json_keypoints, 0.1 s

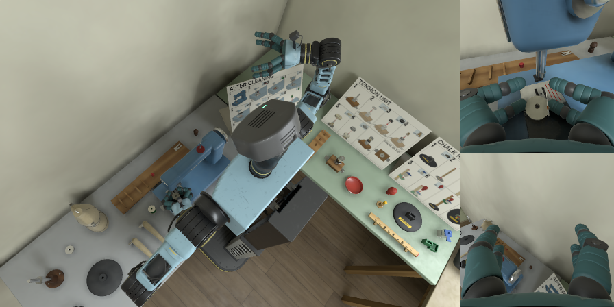R 304 -266 619, 78 56 -28, 61 -79 10, 112, tips 19 -66 131, 19 66 131, -19 66 131, -19 -66 131. L 298 157 73, 89 -29 -35, -31 -95 -1, 29, tips 19 23 109, 19 -22 109, -19 -22 109, -19 23 109. Base. Camera -2 308 1290, 18 -35 -92, -73 -68 12
{"right": {"points": [210.3, -333.1, 652.7, 263.6, -213.6, 612.7, 343.5, -317.5, 625.3], "thumb": [18.6, -65.9, 131.2], "index": [18.6, 65.7, 131.2], "middle": [-18.6, 65.7, 131.2], "ring": [-18.6, -65.7, 131.2]}, "left": {"points": [190.8, 190.9, 114.9, 290.1, 133.3, 72.3, 305.2, 179.7, 72.8], "thumb": [18.6, 22.6, 109.0], "index": [18.6, -22.4, 109.0], "middle": [-18.6, -22.4, 109.2], "ring": [-18.6, 22.8, 109.2]}, "base": [0.0, 0.0, 0.000]}

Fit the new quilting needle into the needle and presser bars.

{"right": {"points": [210.2, -333.0, 652.8, 263.6, -213.5, 612.7, 343.4, -317.4, 625.4]}, "left": {"points": [183.9, 189.9, 115.8, 285.1, 135.6, 73.0, 298.7, 182.9, 73.6], "thumb": [18.6, 22.9, 108.8], "index": [18.6, -21.9, 109.0], "middle": [-18.6, -18.7, 107.9], "ring": [-18.6, 19.6, 108.9]}}
